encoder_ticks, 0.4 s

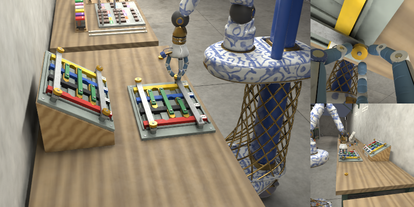R joints -48 27 -34 134 36 26 74, 375 101 57, 2 2 -100, 0 -100 -2, 34, tips 0 -28 147, 18 10 147, -23 14 147. Torso joints 584. Base. Camera 741 1559 784, -15 -85 -51, -98 18 0
1505,2351,1660,3575,2461,2347,2885,34,0,-28,147,18,10,147,-23,14,147,584,0,0,2048

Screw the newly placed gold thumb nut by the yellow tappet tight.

1631,2324,1812,3573,2308,2313,2440,26,0,-27,146,16,9,147,-15,9,147,584,0,0,2048
